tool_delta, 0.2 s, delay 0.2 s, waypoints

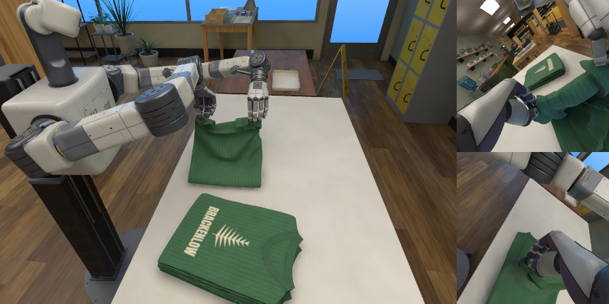R -127 513 922, -6 98 -19, 31 20 93, 0, tips 15 45 122, 21 59 126, 4 57 124, -12 53 122, -28 55 109. L 74 514 892, -4 96 -29, 14 29 95, 1, tips 16 -41 123, 20 -58 126, 5 -57 125, -13 -52 122, -28 -53 109. Base. Camera 711, -2 60 80, 100 3 0

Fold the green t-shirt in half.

R506538536500500500500t503518492i499485494m500496498r500500500l500501500 L500542532497500500499t502481491i500516494m500506497r500500499l500499500 B500500500
